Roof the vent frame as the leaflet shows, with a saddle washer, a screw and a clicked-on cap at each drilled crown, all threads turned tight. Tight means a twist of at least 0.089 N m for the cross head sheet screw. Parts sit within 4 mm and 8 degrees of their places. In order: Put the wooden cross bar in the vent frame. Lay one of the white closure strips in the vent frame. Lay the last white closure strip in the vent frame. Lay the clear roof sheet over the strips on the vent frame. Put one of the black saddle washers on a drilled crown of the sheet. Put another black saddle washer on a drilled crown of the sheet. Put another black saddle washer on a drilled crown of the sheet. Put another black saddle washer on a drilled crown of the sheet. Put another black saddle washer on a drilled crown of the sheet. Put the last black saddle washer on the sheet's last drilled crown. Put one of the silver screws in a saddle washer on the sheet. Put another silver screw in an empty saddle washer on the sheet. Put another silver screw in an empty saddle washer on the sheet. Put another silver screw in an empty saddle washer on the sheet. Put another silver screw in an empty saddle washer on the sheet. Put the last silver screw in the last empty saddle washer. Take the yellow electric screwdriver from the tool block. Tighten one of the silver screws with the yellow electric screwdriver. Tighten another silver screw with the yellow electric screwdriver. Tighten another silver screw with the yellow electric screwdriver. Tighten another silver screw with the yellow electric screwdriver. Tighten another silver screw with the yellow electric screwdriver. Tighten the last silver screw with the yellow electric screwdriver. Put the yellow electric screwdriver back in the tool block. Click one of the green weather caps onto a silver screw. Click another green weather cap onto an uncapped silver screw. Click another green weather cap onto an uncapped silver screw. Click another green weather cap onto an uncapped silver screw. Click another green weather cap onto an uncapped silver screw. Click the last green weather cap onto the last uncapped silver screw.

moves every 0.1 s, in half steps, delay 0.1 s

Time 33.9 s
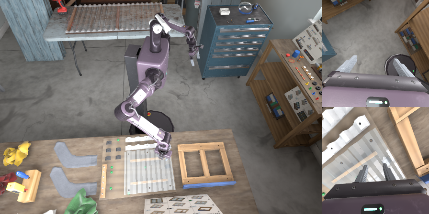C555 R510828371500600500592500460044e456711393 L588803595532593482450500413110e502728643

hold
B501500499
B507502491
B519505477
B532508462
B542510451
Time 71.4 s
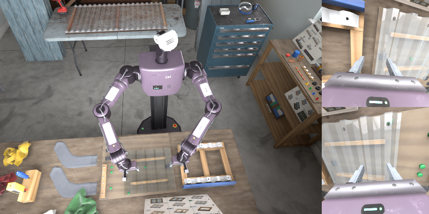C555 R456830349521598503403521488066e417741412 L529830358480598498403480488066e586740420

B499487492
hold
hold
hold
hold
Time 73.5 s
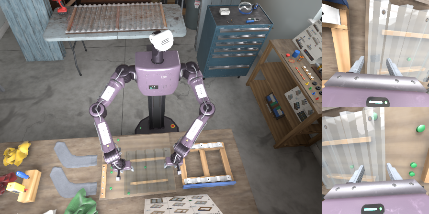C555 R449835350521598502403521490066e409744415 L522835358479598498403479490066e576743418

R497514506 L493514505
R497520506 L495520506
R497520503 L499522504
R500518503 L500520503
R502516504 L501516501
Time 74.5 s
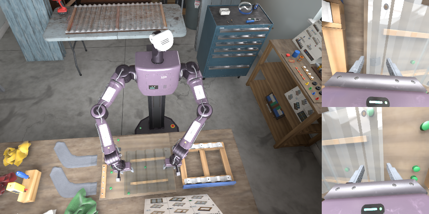C555 R448842351521598502403521490066e411747415 L521842358480598498403479490066e573746418

R502498504500500500460 L500498503500500500460
hold
R500498503499500501460
R500500503499500501490 L502498504499500501460
R500498503500500503490 L502500504500500500490
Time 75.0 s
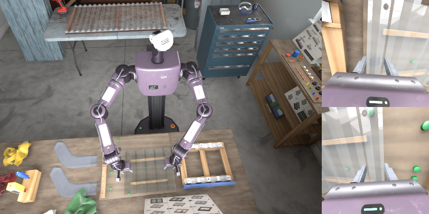C555 R448842351522598502403522490051e410747415 L521842358479598498403479490052e573746418

R500498503499500504490 L502500504500500497490
L502500504500500497490
hold
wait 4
R502492504 L502494504
R502486504 L502486504
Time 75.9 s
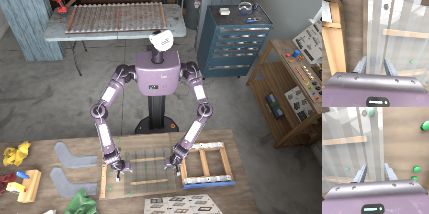C555 R448842351522597502403522490051e410747415 L521842358478597498403478490051e574747418

R501476501 L503476503
R501468501 L503468503
R502456504 L504456504
R507452507 L509450505
R530464512 L532464510
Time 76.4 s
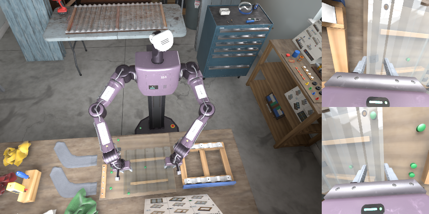C555 R449834351522598502403522490051e407743416 L521834358478597498403478490051e578743419

R556480513500502503500 L557482512e531482507
R571492517 L571494514
R571496517 L573496516
R570498519e536500482 L571498517501500496500
R569498517 L569498517
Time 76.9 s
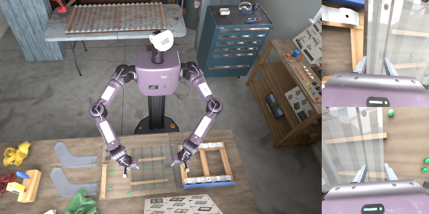C555 R463830354522597502403522491051e410744414 L535830361477597498403477491051e589740423

R569496517 L570496516500502494500
R569496520499502504500 L570498516
R569498520 L570498516
R569498517 L569498517e525488517
R569496517500500503500 L568498514e520488513
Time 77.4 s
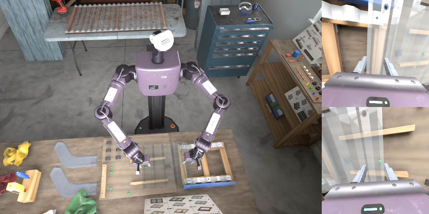C555 R482830358522598502403522492051e418745411 L554830364477597498403477492051e601739430

R569496517 L568498514501502496500e518492516
R567498519 L568498514e516494518
R566498517500500503500 L566498515e515494516
R561496516 L561498513e512496514
R554496515 L554496512e507494507
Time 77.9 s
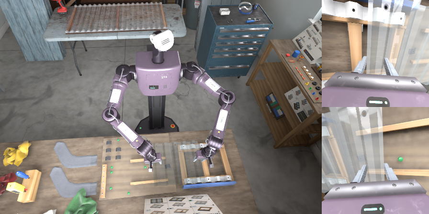C555 R501830362522598502403522493051e430747408 L574830368477597499403477492051e609736437

R537496513 L537498510
R520498508 L520498505498500496500
R506498505 L506498503
R499498504500500503500
hold
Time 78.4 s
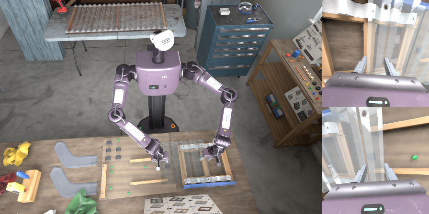C555 R510829364522598502403522493051e437747407 L583830370477597499403477493051e612736440

hold
hold
B500507500
B500518500
L501500501 B500531499
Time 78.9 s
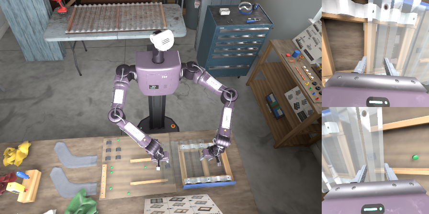C555 R512830364523597502403523493051e438747407 L584829370478597499403478493051e613736440

B499541499
L509502503500500497500 B499548500
B499551500
B500550500
B500545499
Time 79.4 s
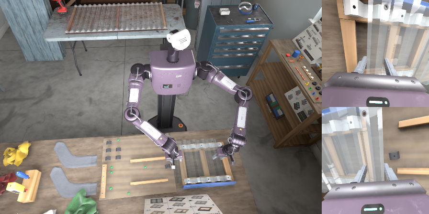C555 R540829367522598502403522493051e466747410 L612830373477597499403477493051e641736442

B499537500
B499527500
B500515500
hold
hold
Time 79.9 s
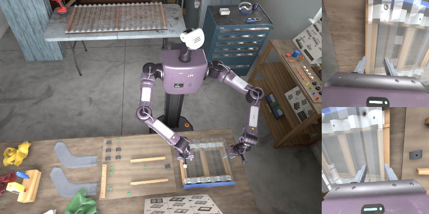C555 R552829368522598502403522493051e478747411 L625830374477597499403477493051e653736443

hold
hold
hold
hold
L499498501
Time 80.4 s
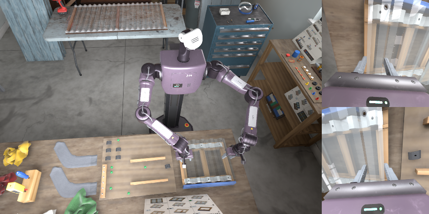C555 R551830368522598502403522493051e478747411 L624830373477597499403477493051e653736443

hold
hold
R494500503500500500500 L494498503500500500500
R492502503 L492500503
R492502503 L490502502
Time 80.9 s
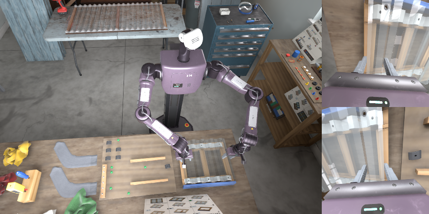C555 R551830368523597502403523493051e478747411 L624830373476597499403476493050e653736443

R490502502 L490502502
hold
hold
hold
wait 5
R499506501 L497506503
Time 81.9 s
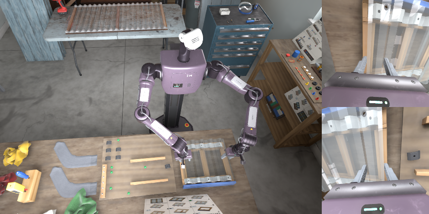C555 R549830368523597502403523493050e476747412 L622830373476597499403476493050e653736443

R499516501 L499514501
R500524500 L499522501
R500526500 L500524500
R500526500 L499526501
R497524500 L499524501
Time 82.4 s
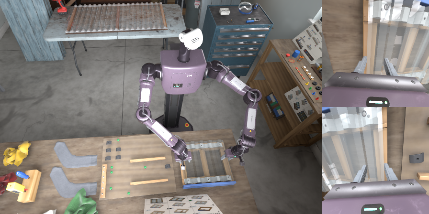C555 R550836367523597502403524493050e478750412 L623836373476597499403476493050e651738442

R497518500 L497518500
R499514499 L497512497
R499510499 L497510500
R499506501 L497506503
R497502503 L497502503
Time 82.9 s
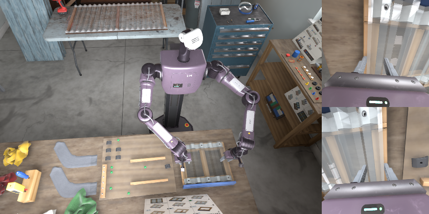C555 R550841366523597502403523493050e480752413 L623841372476597499403476493050e649741441

hold
R497500503500500503500
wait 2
R497498503500500503511 L497498503500500497512
L497496503
L497496503
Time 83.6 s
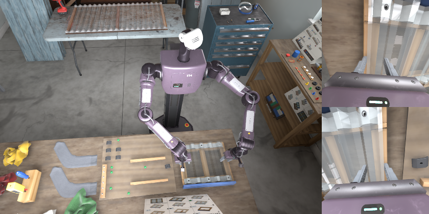C555 R550841366523597502403523492057e481752413 L623841372475597499403475492051e649741441

hold
hold
L497498503500500497500
hold
hold
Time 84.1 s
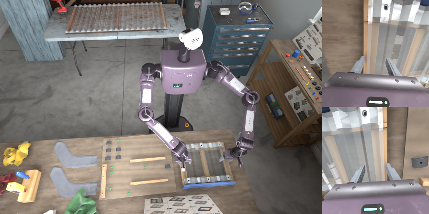C555 R550841366522598502403522493061e481752413 L623841372477597499403477493062e649741440

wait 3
R494496503 L497496503
hold
R497498503
L497498503
hold
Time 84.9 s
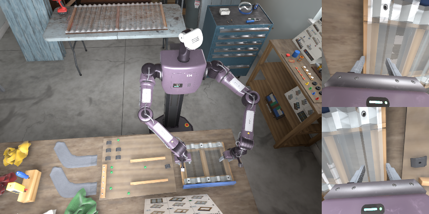C555 R550841366522598502403522493061e481752413 L623841372477597499403477493062e649741440

R497496503 L497496503
R497484503 L497486503
R497470503499500499485 L497474503
R494452503 L497458503
R482442505499500501500 L499446507
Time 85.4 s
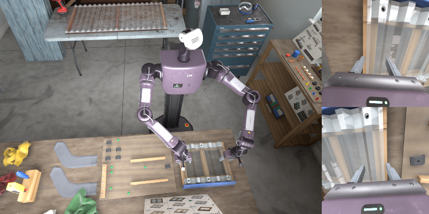C555 R550836367523597502403523492061e480750412 L622837372477597499403477492062e650740441

R448456512497500503500 L508438524494504497500
R409480519496500504500e418488512 L516438548488508495500e549466553
R391494524494500503500e407494520 L522444567486510492500
R389498523494500503500e406492530 L527452580483512492500
R389500523496500504500 L530458585483514492500
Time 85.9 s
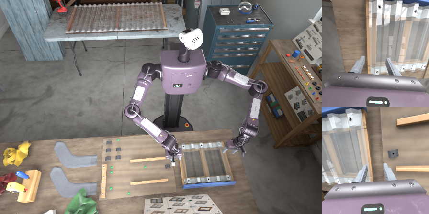C555 R530829370520598497402519492046e461746415 L627822383481598491402481500062e661732454

R392500520495498506500 L531460584483514492500
R392500520493498505500 L530460582481514491500
R390500518494500503500 L530458582481514491500
R390500521494500503500 L529458584481512491500
R390500521495500506500 L530460582484512491500
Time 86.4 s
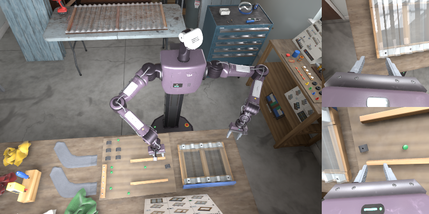C555 R500829375516598492402515490046e438744427 L636810406488596475402491516062e672729487

R390498521495500506500e443478556 L527462574484512491500
R392498520493500505500 L524466566486512492500
R392500520493500505500 L516476548490508496500
R392500520494500503500 L508486529494504497500
R392500517494500503500 L505494513
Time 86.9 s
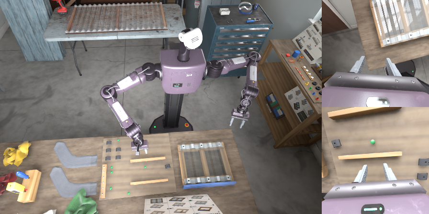C555 R470829381511598486401510489046e421739445 L642802423491593464403501525062e668727517

R392500520495500506500 L502498504
R392500520495500506500
R393498521493500505500
R392498522493500505500
R392498522493498505500
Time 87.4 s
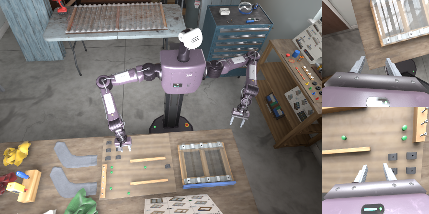C555 R441829385507598481401505489046e413734462 L642802424491593464403501526062e667727520

R393500521493498505500
R395500519493500505500
R404508518495500506500
R418518514496500504500
R445532512496500502500
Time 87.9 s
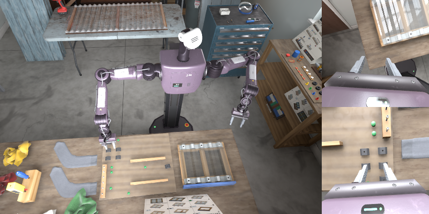C555 R411831390503597475401500487046e410729474 L642802424492593464403501526062e667727520

R468540508
R486538503
R496530502
R500516503
hold
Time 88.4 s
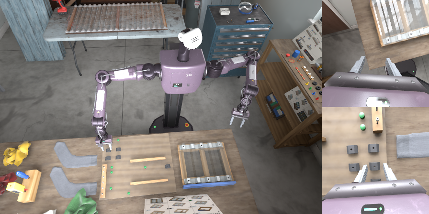C555 R406840391503597474401500487046e410731472 L642802424492593464403501526062e667727520

hold
hold
hold
R503500500 L503500500
R504500498 L504502501
hold
